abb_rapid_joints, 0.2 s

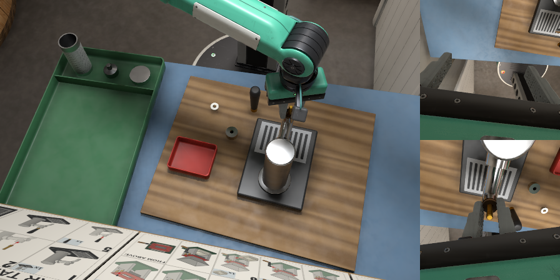R joints 82 -12 -100 65 -94 79 -126, 554 209 1008, 1 0 -100, 40 -92 0, 20. L joints 135 -13 129 108 -130 -59 -68, 499 469 1219, 0 0 -100, 0 -100 0, 110. Torso joints 781. Camera 1019 225 1785, -41 -19 -89, -30 95 -6
T_ROB_R: MoveAbsJ [82.4,-12.3,-99.6,64.8,-93.9,79.2,-125.6], vmax, fine, tool0;
T_ROB_R: g_MoveTo 20.0;
T_ROB_L: MoveAbsJ [135.1,-13.2,128.8,108.3,-130.3,-58.8,-67.8], vmax, fine, tool0;
T_ROB_L: g_MoveTo 110.0;
Set_torso [780.8];

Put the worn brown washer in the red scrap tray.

T_ROB_R: MoveAbsJ [83.5,-12.2,-98.9,65.3,-93.2,80.2,-125.4], vmax, fine, tool0;
T_ROB_R: g_MoveTo 13.0;
